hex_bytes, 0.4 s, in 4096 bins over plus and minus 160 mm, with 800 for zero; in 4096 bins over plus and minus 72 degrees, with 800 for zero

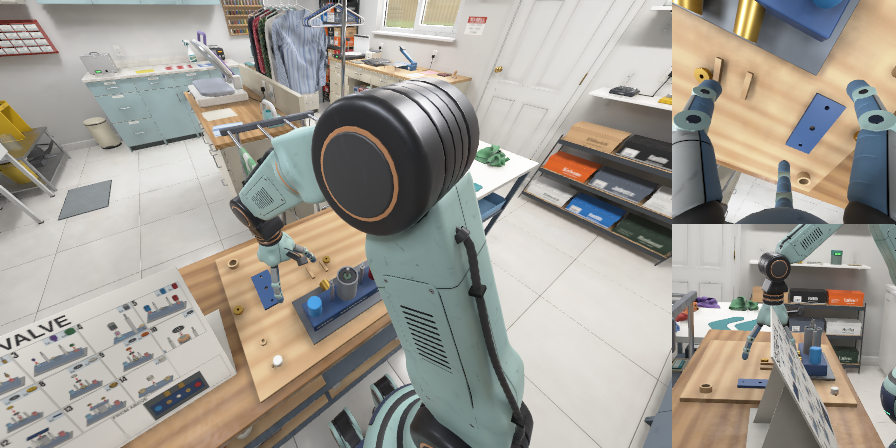R -142 542 367, 9 99 4, -89 10 -45, 142, tips 0 -82 147, 71 41 146, -71 41 147. Base. Camera 634, 0 69 72, 100 0 0

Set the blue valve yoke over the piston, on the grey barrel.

6F294B92081C7F178D000800800800800800800800800800800800800
